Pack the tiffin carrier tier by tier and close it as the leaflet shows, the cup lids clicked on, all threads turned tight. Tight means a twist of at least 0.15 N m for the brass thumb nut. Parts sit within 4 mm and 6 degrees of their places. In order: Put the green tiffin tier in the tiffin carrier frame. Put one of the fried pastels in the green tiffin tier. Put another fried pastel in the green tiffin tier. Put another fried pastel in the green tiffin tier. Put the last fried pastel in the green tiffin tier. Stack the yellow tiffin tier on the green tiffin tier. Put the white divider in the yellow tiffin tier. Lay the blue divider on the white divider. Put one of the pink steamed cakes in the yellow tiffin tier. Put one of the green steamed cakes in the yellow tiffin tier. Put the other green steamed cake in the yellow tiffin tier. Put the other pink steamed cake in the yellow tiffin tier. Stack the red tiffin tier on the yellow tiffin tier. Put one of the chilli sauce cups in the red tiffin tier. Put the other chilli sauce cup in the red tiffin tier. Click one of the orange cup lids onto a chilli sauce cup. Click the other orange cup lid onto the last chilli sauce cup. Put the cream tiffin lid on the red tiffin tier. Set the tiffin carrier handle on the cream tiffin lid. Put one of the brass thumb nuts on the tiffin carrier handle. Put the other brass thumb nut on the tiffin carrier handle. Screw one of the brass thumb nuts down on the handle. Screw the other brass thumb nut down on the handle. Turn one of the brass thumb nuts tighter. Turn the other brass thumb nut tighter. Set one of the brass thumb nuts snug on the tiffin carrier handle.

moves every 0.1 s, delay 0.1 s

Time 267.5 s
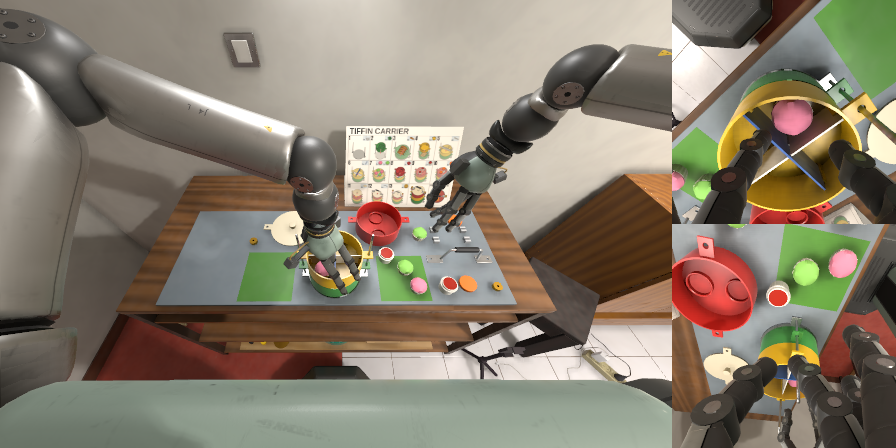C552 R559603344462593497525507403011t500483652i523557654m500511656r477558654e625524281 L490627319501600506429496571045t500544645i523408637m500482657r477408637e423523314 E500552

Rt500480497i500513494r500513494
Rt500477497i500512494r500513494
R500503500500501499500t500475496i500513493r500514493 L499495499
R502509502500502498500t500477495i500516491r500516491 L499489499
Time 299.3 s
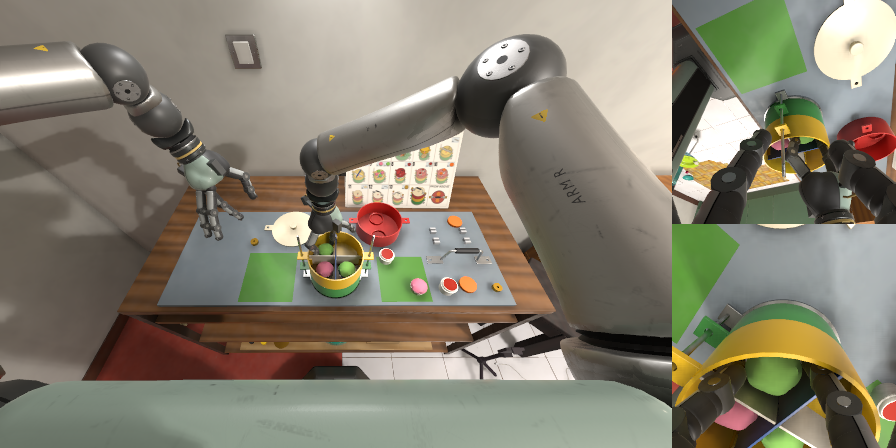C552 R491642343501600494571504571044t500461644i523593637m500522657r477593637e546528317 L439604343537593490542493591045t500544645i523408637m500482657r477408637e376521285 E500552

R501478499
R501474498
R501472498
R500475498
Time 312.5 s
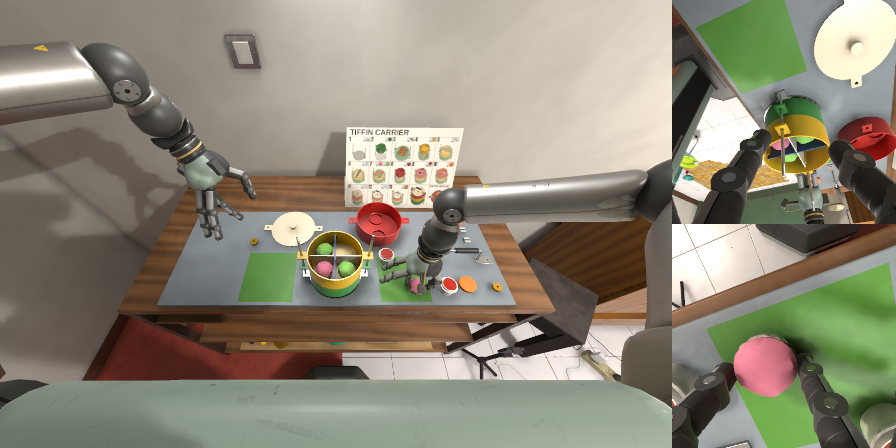C552 R558664322502600494403503526045t500454647i523593636m500517657r477592637e613552301 L439604343536593490542493591045t500544645i523408637m500482657r477408637e376521285 E500552

Rt500509499
R500498499t500508499
R500493499t500508499
R500486499
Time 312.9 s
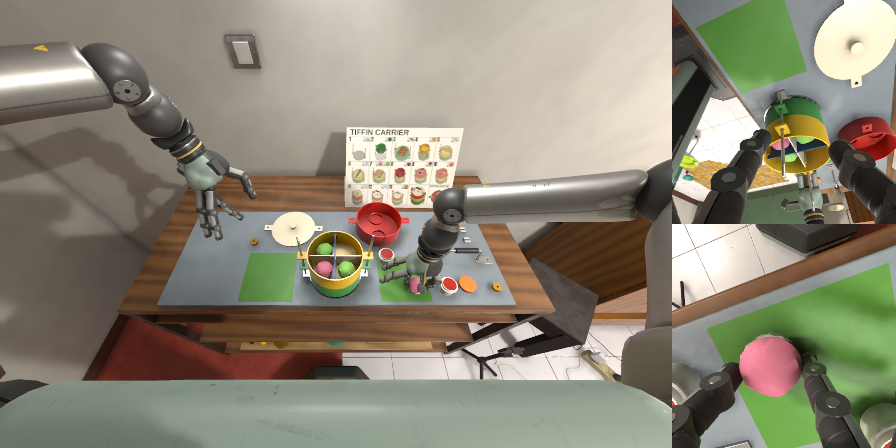C552 R558664322502600494403503526043t500460647i523593636m500520657r477592637e613552301 L439604343536593490542493591045t500544645i523408637m500482657r477408637e376521285 E500552

R500474499
R500462499
R500451500
R501443499e504468491
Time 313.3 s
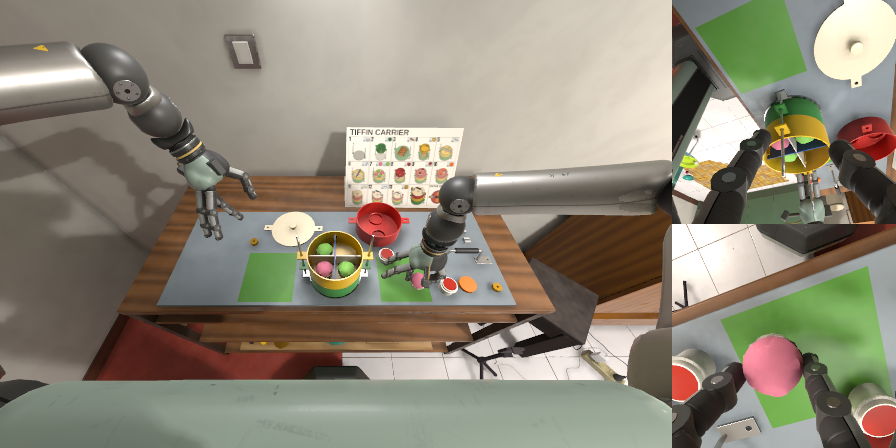C552 R558653322501600494403503526041t500462646i523593636m500521658r477592637e615546299 L439604343536593490542493590045t500544645i523408637m500482657r477408637e376521285 E500552

R501438499e501458490
R500437500e496451489
R496440504499501499500e491453491
R490442511499502499500e483455495
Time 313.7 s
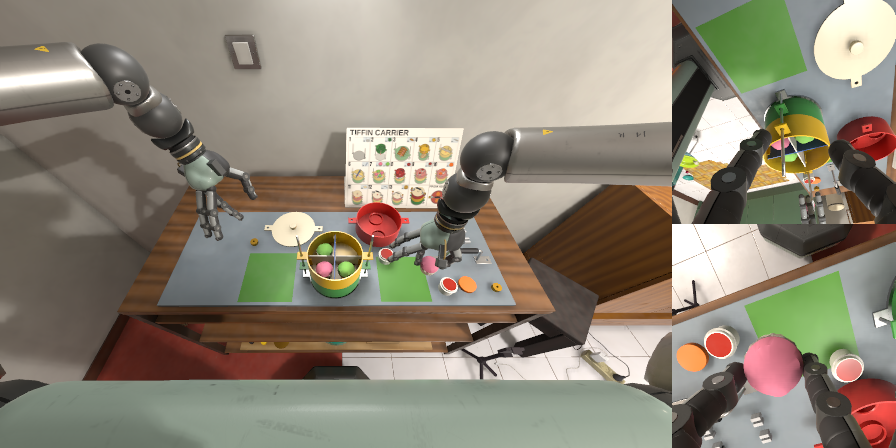C552 R558628322501600495403502526041t500463646i523593636m500520658r477592637e617529294 L439604343536593490542493590045t500544645i523408637m500482657r477408637e376521285 E500552

R481453524500505499500e472462506
R472465536500508500500e463473517
R465481543499510500500e456487527
R461493545500511500500e452498531
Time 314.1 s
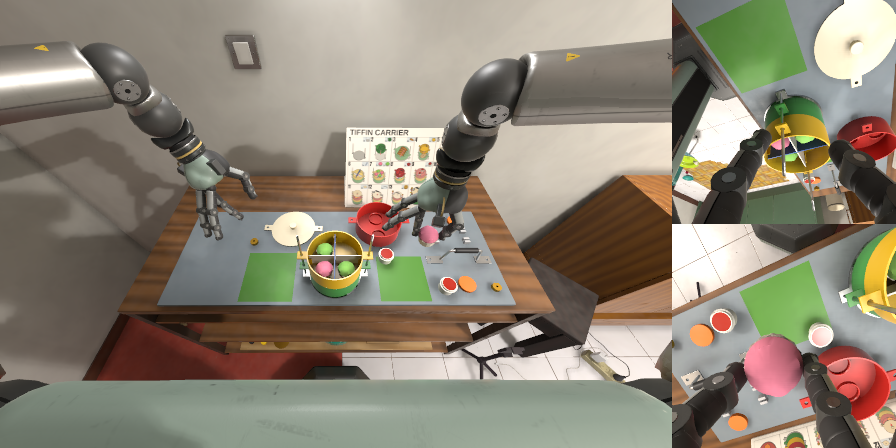C552 R550607332501600494406503533040t500463646i523593636m500520658r477592637e607513296 L439604344536593490542493590045t500544645i523408637m500482657r477408637e376521285 E500552

R456499540501513500500e450503531
R451499529501514500500e450503526
R447499509500515500500e452497517
R445501491500516500500e459499512
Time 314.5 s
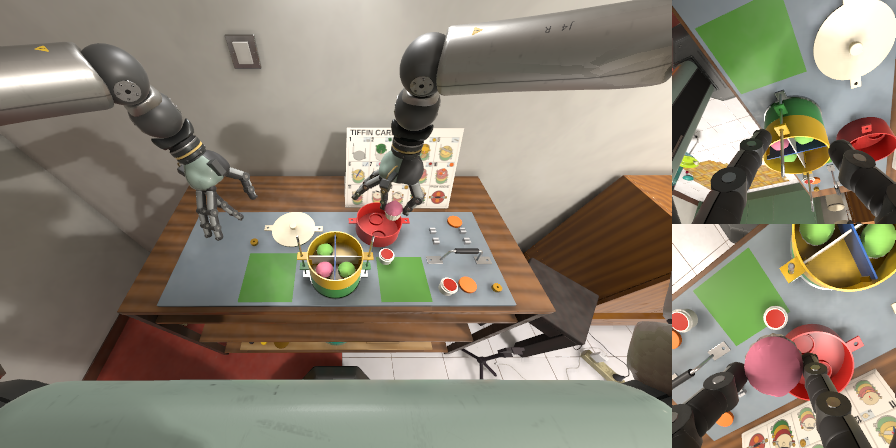C552 R531605349501600494414504550040t500463646i523593636m500520658r477592637e585512307 L439604343536593490542493591045t500544645i523408637m500482657r477408637e376521284 E500552

R447510481501516500500e467508512
R455522480501513500500e473517514
R474537486500508501500e483524514
R490546494e492530514
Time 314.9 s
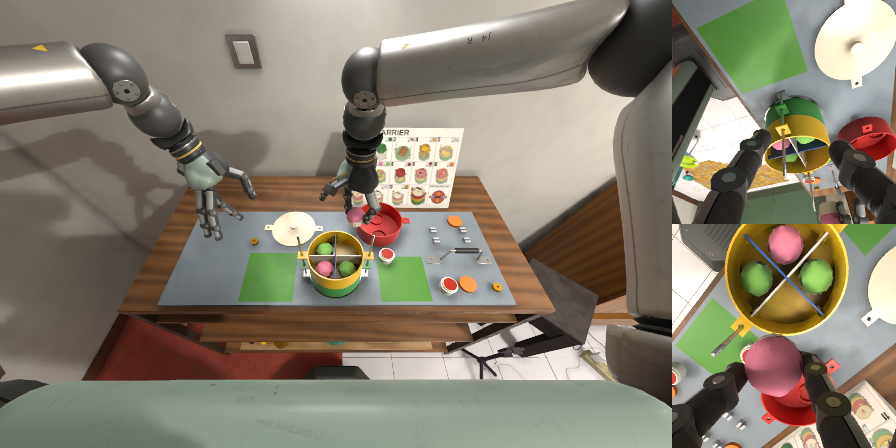C552 R508610344500600494427504568040t500463646i523593636m500520658r477592637e570515313 L439604343537593490542493591045t500544645i523408637m500482657r477408637e376521285 E500552

R500543498500501501500e498532512
R502533499
R502523498
R501515498
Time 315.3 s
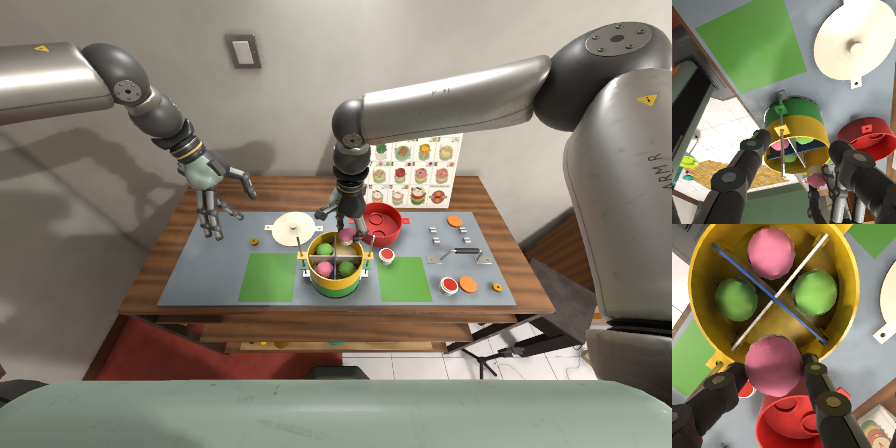C552 R505628342499600493429504571040t500463646i523593636m500520658r477592637e568526317 L439604343536593490542493591045t500544645i523408637m500482657r477408637e376521284 E500552

R501507498
hold
hold
hold
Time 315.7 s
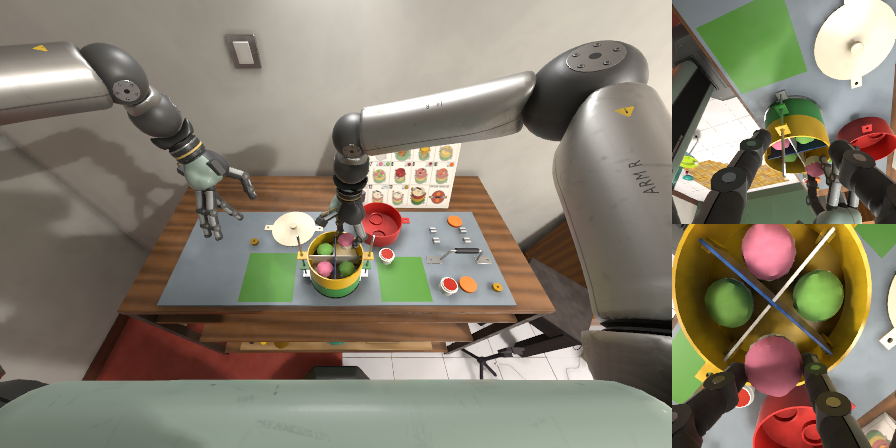C552 R505632342499600494429504571040t500463646i523593636m500520658r477592637e568529318 L439604343537593490542493591045t500544645i523408637m500482657r477408637e376521285 E500552

R501499499
R501500499
R501501499
R501503499
